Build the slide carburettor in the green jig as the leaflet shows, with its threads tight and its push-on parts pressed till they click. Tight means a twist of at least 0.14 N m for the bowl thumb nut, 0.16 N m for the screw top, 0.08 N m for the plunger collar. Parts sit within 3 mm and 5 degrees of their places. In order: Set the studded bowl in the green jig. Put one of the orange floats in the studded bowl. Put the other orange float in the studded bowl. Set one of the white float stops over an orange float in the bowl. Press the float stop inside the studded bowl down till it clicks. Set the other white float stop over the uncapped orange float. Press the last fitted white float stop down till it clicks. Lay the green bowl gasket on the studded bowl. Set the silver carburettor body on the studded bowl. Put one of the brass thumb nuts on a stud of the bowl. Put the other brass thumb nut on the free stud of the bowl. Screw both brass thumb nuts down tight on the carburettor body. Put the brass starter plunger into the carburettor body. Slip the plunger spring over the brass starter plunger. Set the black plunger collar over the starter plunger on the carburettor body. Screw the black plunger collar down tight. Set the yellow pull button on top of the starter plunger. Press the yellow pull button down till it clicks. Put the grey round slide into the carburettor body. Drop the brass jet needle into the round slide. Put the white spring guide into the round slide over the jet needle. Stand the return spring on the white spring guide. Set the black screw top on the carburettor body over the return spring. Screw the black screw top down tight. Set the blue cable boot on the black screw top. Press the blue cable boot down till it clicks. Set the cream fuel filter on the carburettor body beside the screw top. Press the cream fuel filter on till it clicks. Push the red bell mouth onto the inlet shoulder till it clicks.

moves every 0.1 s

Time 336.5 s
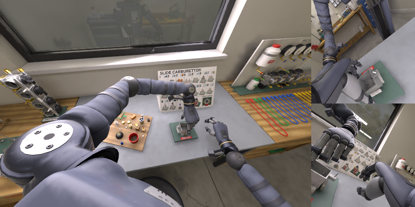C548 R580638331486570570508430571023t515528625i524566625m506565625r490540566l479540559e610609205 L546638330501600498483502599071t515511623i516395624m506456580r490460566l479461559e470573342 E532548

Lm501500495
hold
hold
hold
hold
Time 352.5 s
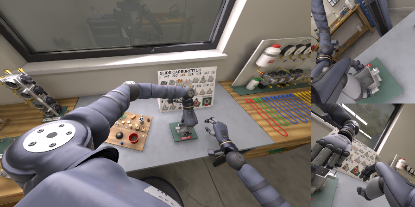C548 R580638331486570570508430571023t515528625i524566625m506565625r490540566l479540559e609609205 L546644330501600500485500599051t516488625i524422625m506422625r490458556l478459551e471578340 E532548

Lt500502500i500498500m500498500
Lt500503500i500497500m500497500
Lt500504500i500496500m500496500
Lt500505500i500493500m500493500r500500503l500500503
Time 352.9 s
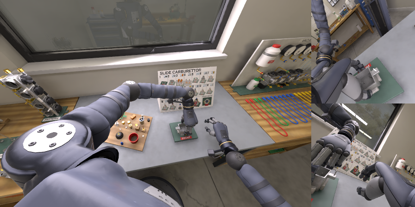C548 R580638331486570570508430571023t515528625i524566625m506565625r490540566l479540559e609609205 L546644330501600500485500599058t516491625i524418625m506418626r490458556l478459551e471578340 E532548

Lt500503500r500501504l500501503
Lr500502507l501502506
Ll500501504
Lr500500504
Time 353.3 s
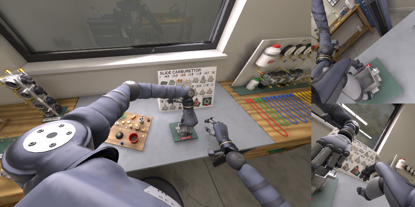C548 R580638331486570570508430571023t515528625i524566625m506565625r490540566l479540559e609609205 L546644330501600500485500599066t516494625i524413625m506413626r490459562l478460556e471578340 E532548

Lt499499500r500500502l500500502
Lr500500502
L500496500
L500491500l501500501
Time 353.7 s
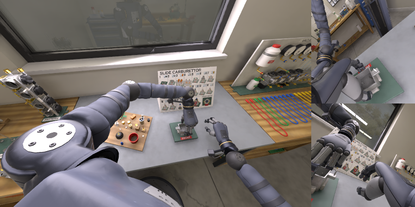C548 R580638331486570570508430571023t515528625i524566625m506565625r490540566l479540559e609609205 L546644330501600500485500599066t515494625i524413625m506413626r490460565l478460558e471578340 E532548

L500486500r500500501
L500485500
L500489500
hold
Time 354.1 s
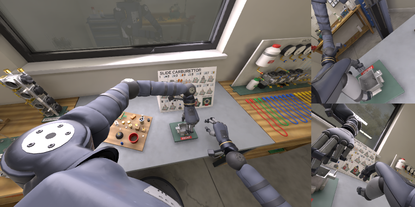C548 R580638331486570570508430571023t515528625i524566625m506565625r490540566l479540559e610609205 L546638330501600500485500599066t515494625i524413625m506413626r490460566l479460559e470576341 E532548

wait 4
L499501499
hold
hold
hold
Lt500501500i499499500m500501500
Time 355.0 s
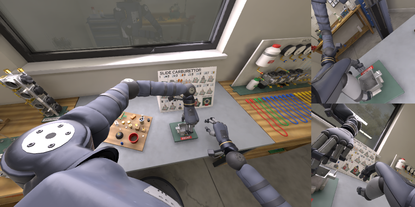C548 R580638331486570570508430571023t515528625i524566625m506565625r490540566l479540559e609609205 L546638330501600500485500599066t515494625i524413625m506413626r490460566l479460559e470576341 E532548

Lt500505500i497494501m499512496
Lt500511500i494488500m498534479
Lt500515499i493485499m499539462
Lt500514498i494488497m501529459
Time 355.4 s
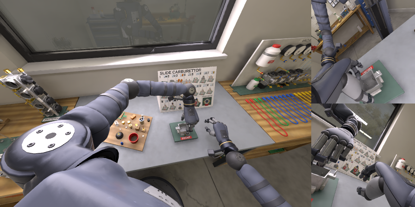C548 R580638331486570570508430571023t515528625i524566625m506565625r490540566l479540559e609609205 L546638330501600500485500599067t515507624i517398625m505451597r490460566l479460559e470576341 E532548

Li497494498
hold
Lm500501494
Lm500500495
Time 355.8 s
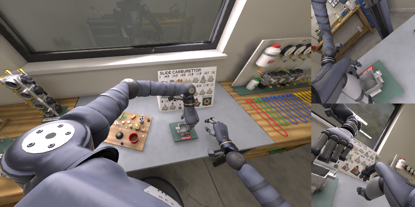C548 R580638331486570570508430571023t515528625i524566625m506565625r490540566l479540559e609609205 L546638330501600500485500599071t515512623i516395624m506457578r490460566l479460559e470576341 E532548

hold
hold
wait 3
L500491500t500490502i499509502
L498482501t500483502i499519502
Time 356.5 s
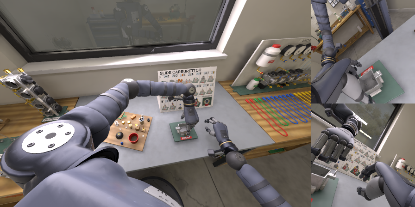C548 R580638331486570570508430571023t515528625i524566625m506565625r490540566l479540559e609609205 L546637330501600500485500599069t515511623i515396624m506457574r490460566l479460559e470576342 E532548

L491478503500502500500
L481479505500504500500t500489500i500512500e485487506
L469488509500509500500t500490500i500511500e479488506
L460498512500513501500t500488500i500510500
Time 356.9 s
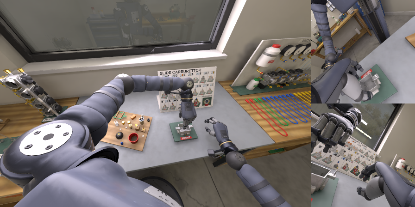C548 R580639331486570570508430571023t515528625i524566625m506565625r490540566l479540559e609609205 L540630331501600500490500599044t515495625i515415625m506457574r490460566l479460559e463571344 E532548

L453504514499515501500i500505500
L449505514500515500500t500498500i500503500
L448506514500515500500t500499500
L448505515500515501500t501498499i501506499e469494499
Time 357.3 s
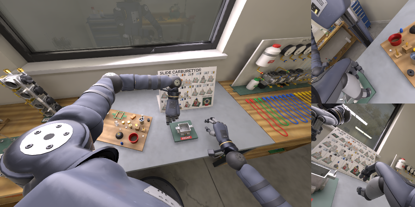C548 R580638331486570570508430571023t515528625i524566625m506565625r490540566l479540559e610609205 L517631338501600500514500599031t515486625i515423626m506457574r490460566l479460559e450570344 E532548

L448506515500515501500t501484497i502518497m500500498r500500498l500500499e470492498
L449505515500515501500t500499500i500499500m500499500r501500500l500501501
L449506515500516501500r500500501
L449505515500515500500m500500501r500500501
